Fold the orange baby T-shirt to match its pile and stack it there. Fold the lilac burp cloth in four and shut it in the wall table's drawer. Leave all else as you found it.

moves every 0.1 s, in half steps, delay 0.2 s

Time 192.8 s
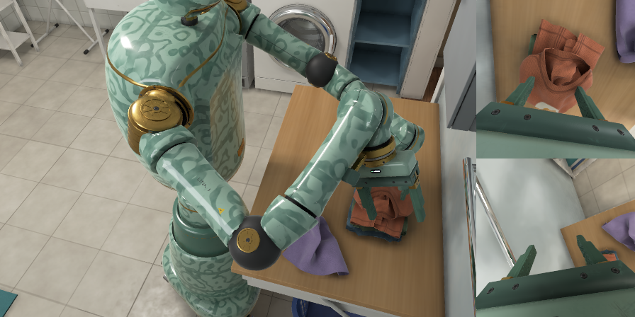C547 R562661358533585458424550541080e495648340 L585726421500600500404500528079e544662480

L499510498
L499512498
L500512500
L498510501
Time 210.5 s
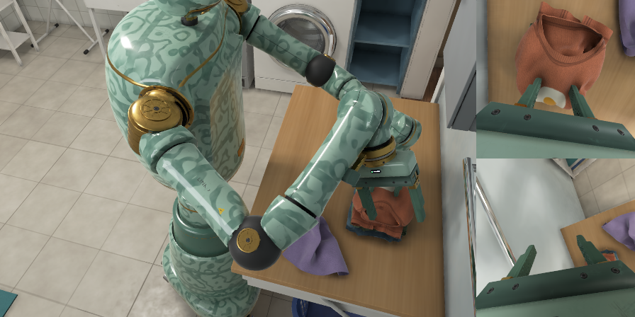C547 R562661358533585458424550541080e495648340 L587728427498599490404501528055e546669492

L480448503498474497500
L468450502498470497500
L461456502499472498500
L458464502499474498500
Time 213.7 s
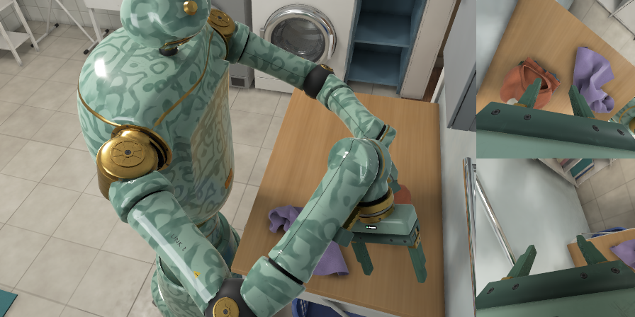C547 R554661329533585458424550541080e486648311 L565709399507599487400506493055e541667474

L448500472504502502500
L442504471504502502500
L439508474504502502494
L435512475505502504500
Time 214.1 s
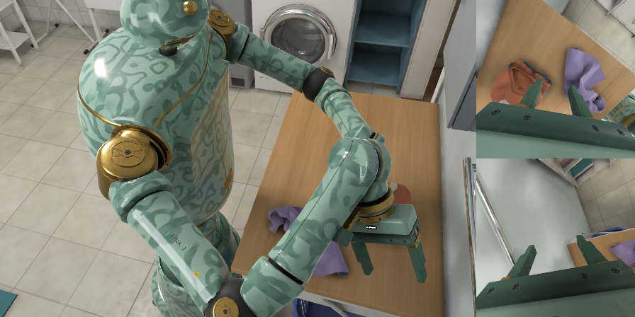C547 R554661329533585458424550541080e486648311 L555710394506599490400505494051e540667469

L432514477505502504497
L432516482505502504500
L435518487505502504496
L437524493505502504500
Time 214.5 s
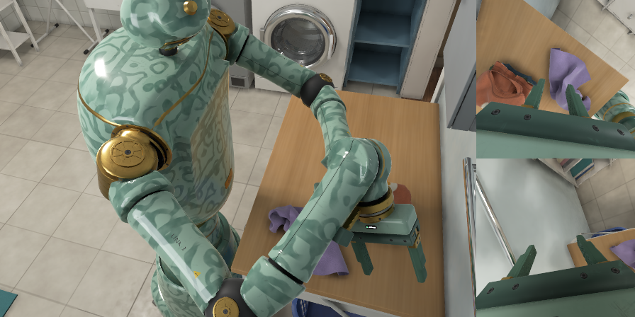C547 R554661329533585458424550541080e486648311 L542712388504600493400504496042e538668463

L443532499505502504500e481524489
L450538501
L454544503502500503496
L461546505502500503500
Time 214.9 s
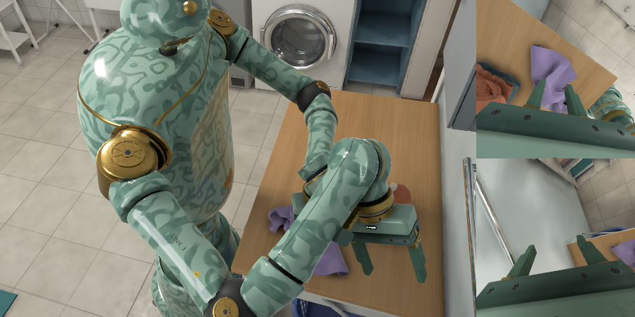C547 R554661329533585458424550541080e486648311 L529718387502600497400502497038e534672460

L468546505504500502500
L472542504
L476536506
L485522504
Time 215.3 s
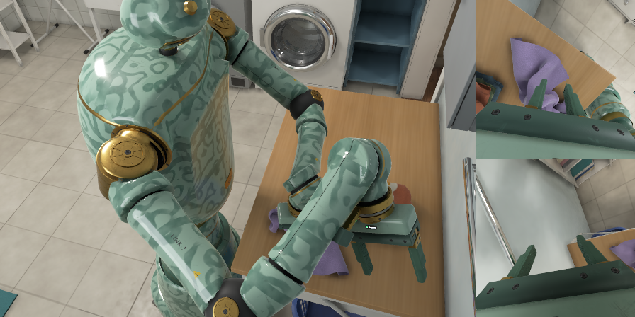C547 R554661329533585458424550541080e486648311 L522728388500600500400500497034e530678459

L494508502500500500497
hold
hold
hold
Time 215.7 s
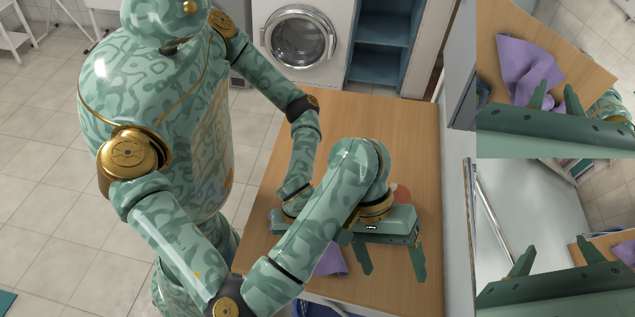C547 R554661330533585458424550541080e486648311 L519732388500600500400500497031e529679459

hold
L501506502
L502516503
L502524503
L504526502
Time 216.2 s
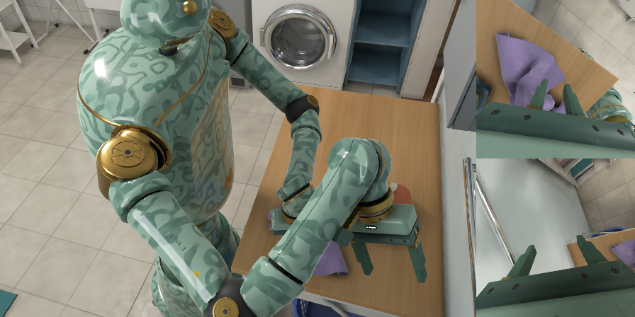C547 R554661329533585458424550541080e486648311 L520734389500600500400500497031e529680460

L503530500
L501532502
L501532502
L500530500
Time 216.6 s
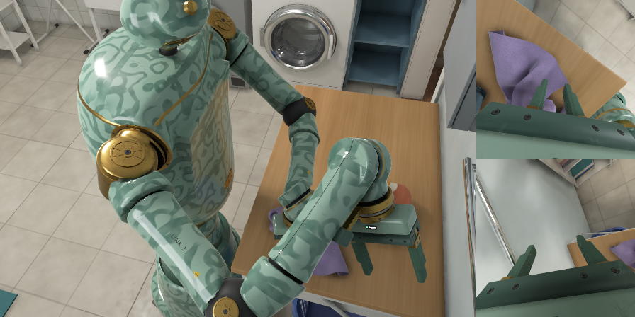C547 R554661329533585458424550541080e486648311 L520740389500600500400500497031e527683460

L500524500
L498518501
L500510500
L500504500
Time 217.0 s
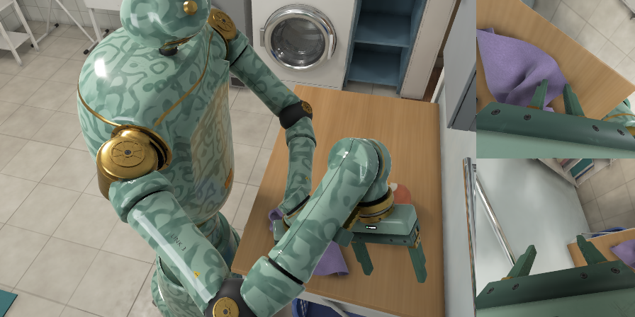C547 R554661329533585458424550541080e486648311 L520746389500600500400500498031e525685460

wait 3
L500500500
L500504500
hold
L498504501501500502495
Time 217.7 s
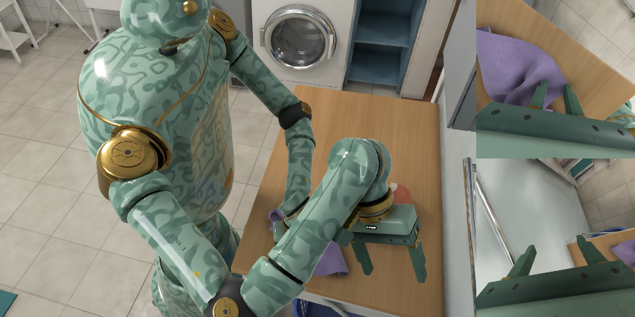C547 R554661329533585458424550541080e486648311 L521747389500600500400500497031e524685460

L498506501
L500506500500500500500
L498504501
L498504501500500500496
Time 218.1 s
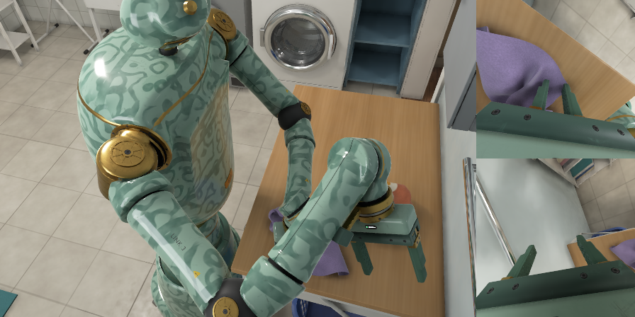C547 R554661330533585458424550541080e486648311 L520747389500600500400500497026e524685460

hold
L501504502500500500496
hold
L501504502500500500496
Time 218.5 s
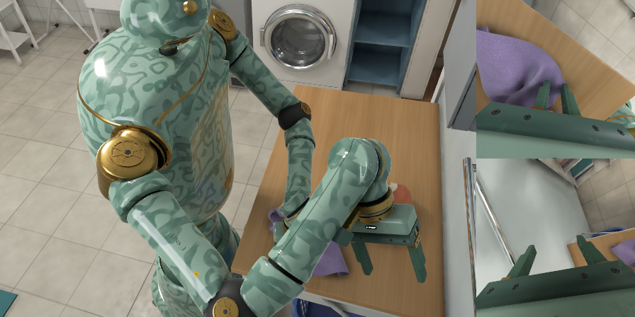C547 R554661330533585458424550541080e486648311 L520747389500600500400500498019e524685460

hold
L500506503500498500495
hold
L500504503500500500497
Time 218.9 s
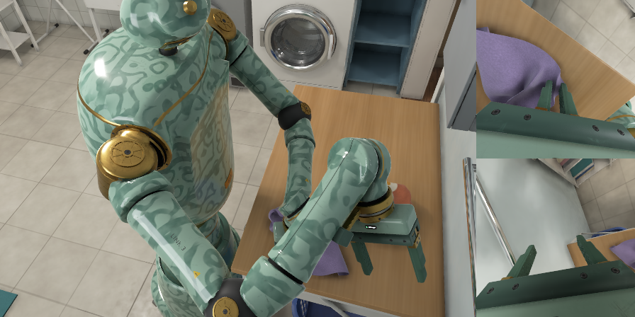C547 R554661330533585458424550541080e486648311 L520747389500600500400500498010e524685460

hold
L501504502500500500497
hold
hold
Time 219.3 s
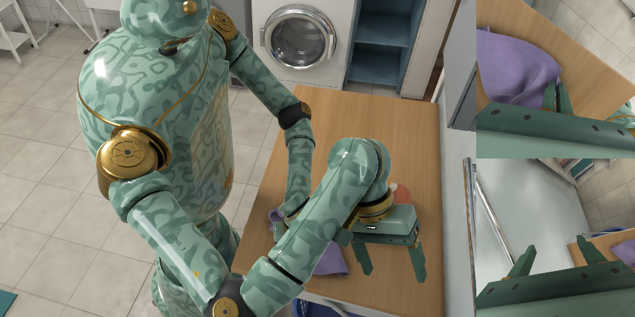C547 R554661329533585458424550541080e486648311 L520747389499600500400499498002e524685460

hold
L501506502
hold
hold
L501504502
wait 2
L497488502
L492476503500502497500
L488466504499504496500
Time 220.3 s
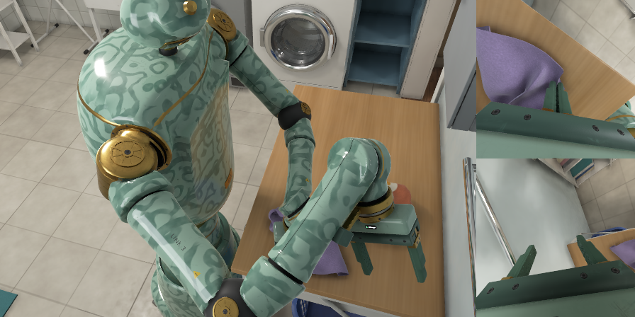C547 R554661330533585458424550541080e486648311 L520747389499600500400499497002e525685461

L486462505500504497500
L485456504500504497500
L485452504500504497500
L485446504500504497500
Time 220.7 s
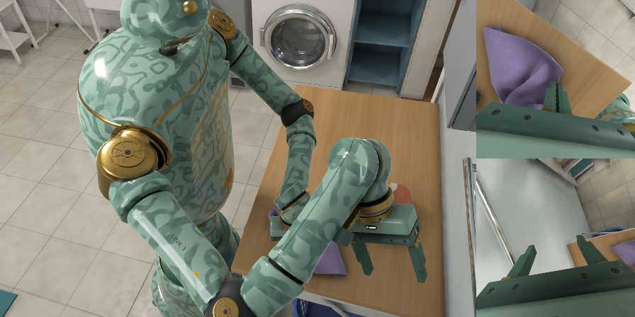C547 R554661330533585458424550541080e486648311 L518740390502600499400502500002e527683461

L485442507498506497500
L484438512495506496500
L483436518495508496500
L484436522495508496500
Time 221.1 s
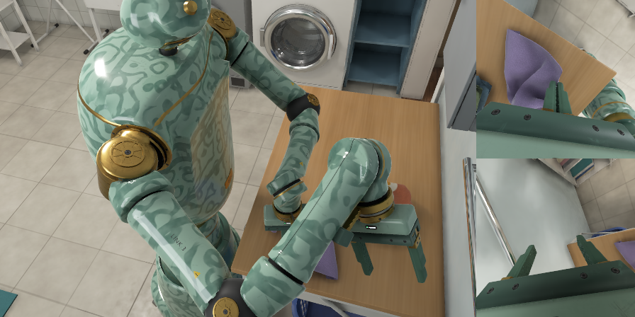C547 R554661329533585458424550541080e486648311 L515728391505600497400505504002e532677462

L488436524494508495500
L494438522494508495500e525466516
L499440521494508495500e521468514
L502444519494508495500
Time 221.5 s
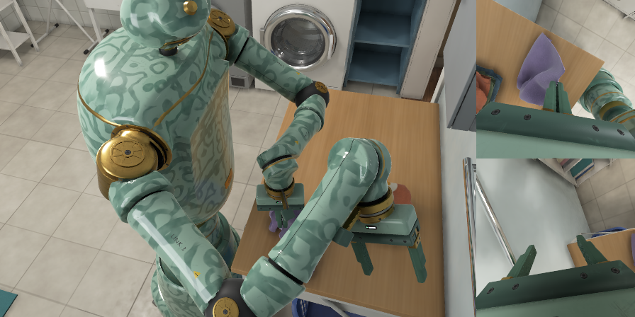C547 R554661329533585458424550541080e486648311 L512714395508599492401509509002e538669465

L504450515494508495500
L504454515495506496500
L503460513495506496500
L504464512495506496500
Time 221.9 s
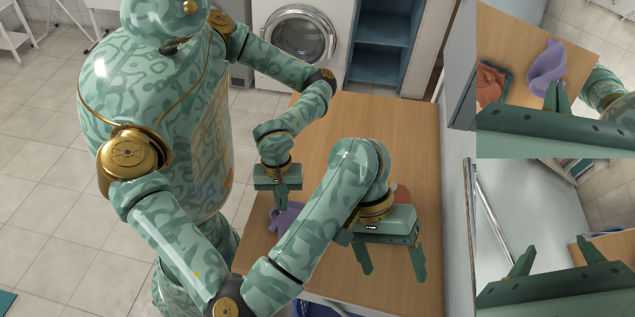C547 R554661329533585458424550541080e486648311 L513703399511598486402513514002e542662468

L503468510496504495500
L501480507498502497500
L500492503e501502502
hold
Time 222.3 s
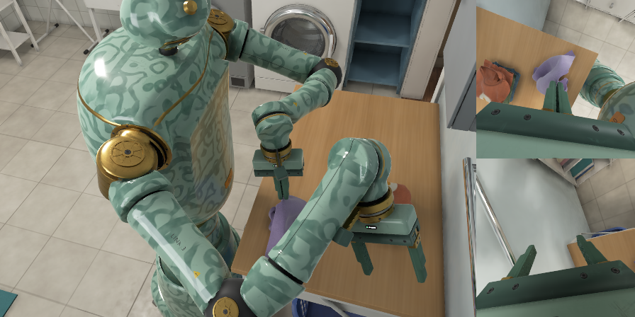C547 R554661330533585458424550541080e486648311 L514696401513597482403516517002e544658470

hold
hold
hold
hold
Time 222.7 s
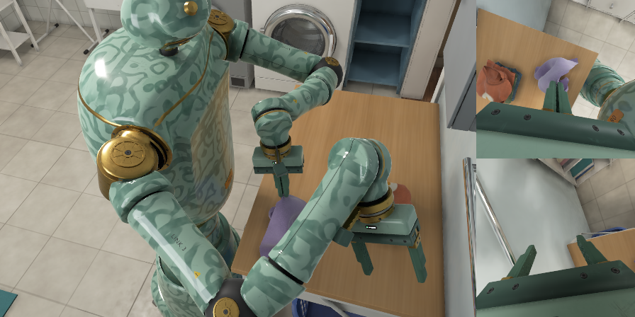C547 R554661329533585458424550541080e486648311 L514695401513597482403516517002e544659470

hold
R498500501
R489508506500494503500 L501500504500502500500
R480516510499488506496 L501502507498504501500
R474520512501484507500 L500504510497504500500
R473520514502484509500 L501504512497504500500
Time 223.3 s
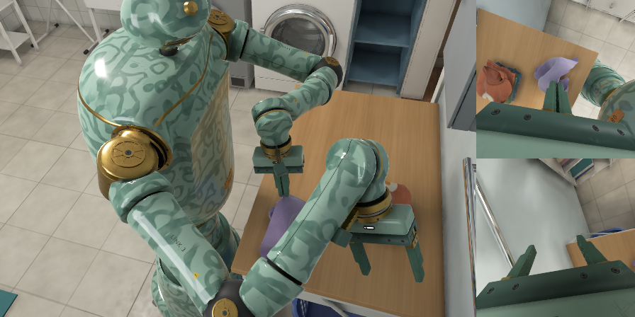C547 R552663330533585459421549538076e485650310 L514696402513597482403516518002e544659471

R471522515500482510500 L503504510497504500500
R471524518500482510495 L503504510498504501500
R469526519500480510500 L501506512497504502500
R468528520500480510500 L503506513496506501500
